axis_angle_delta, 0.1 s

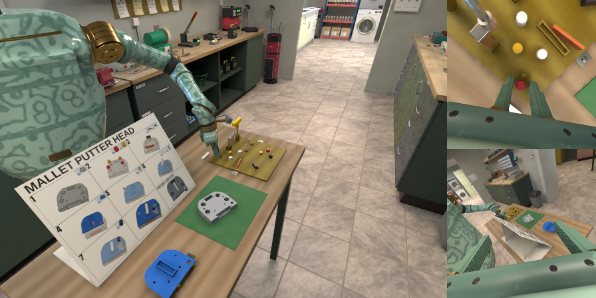R 347 -283 432, 23 94 -26, 95 -28 -14, 110. L 255 520 23, 13 17 -98, 78 -62 0, 28. Base. Camera 939 -11 622, -64 53 -56, 65 76 -1

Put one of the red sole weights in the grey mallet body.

right position: 0.0 0.0 0.0
left position: -0.1 0.0 0.0; rotation: -0.13 -0.99 0.02 0.2; gripper: 1.2
